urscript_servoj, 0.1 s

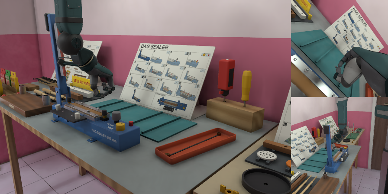R joints 49 77 104 -42 -6, 392 -362 897, -1 -9 -100, 72 -69 5, 0, tips 17 36 106, 19 55 108, 7 44 68. Torso joints 934. Base. Camera -499 -459 1138, 96 -5 -26, -6 -100 -1
servoj([0.8517, 1.3524, 1.8182, -0.7329, -0.1127])
rq_move(255)
set_thumb([0.017, 0.036, 0.106])
set_index([0.019, 0.055, 0.108])
set_middle([0.007, 0.044, 0.068])
set_torso([0.934])
set_base([0.000, 0.000, 0.0000])

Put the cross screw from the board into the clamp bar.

servoj([0.8385, 1.3497, 1.8777, -0.8036, -0.2317])
set_thumb([0.017, 0.038, 0.105])
set_index([0.019, 0.054, 0.107])
set_base([0.000, 0.000, -0.0001])
